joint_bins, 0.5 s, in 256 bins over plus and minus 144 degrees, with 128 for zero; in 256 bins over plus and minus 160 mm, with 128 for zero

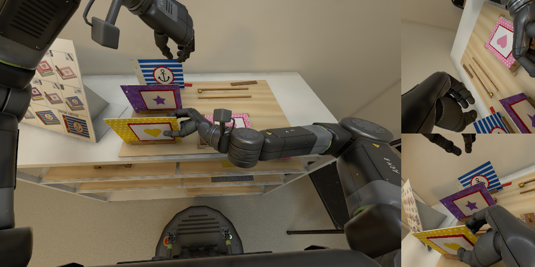R joints 78 39 -84 139 10 -52 145, 387 76 956, 1 94 -34, 100 -1 0, 26, tips 15 26 124, 24 67 125, 6 68 125, -10 41 66, -21 40 59. L joints 105 28 -60 100 83 -86 -29, 517 43 1095, 55 15 -82, -4 99 16, 9, tips 15 -35 124, 21 -59 126, 4 -59 125, -12 -60 122, -28 -62 109. Torso joints 197. Base. Head -3 47. Camera 142 -4 1270, 57 -4 -82, -5 -100 1

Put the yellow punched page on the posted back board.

128 128 128 128 128 128 128 38 128 132 128 128 123 128 128 122 128 128 128 128 128 128 128 128 128 128 128 128 128 128 26 128 128 128 128 128 128 128 128 128 128 128 128 128 128 128 128 128 128 128 128 128
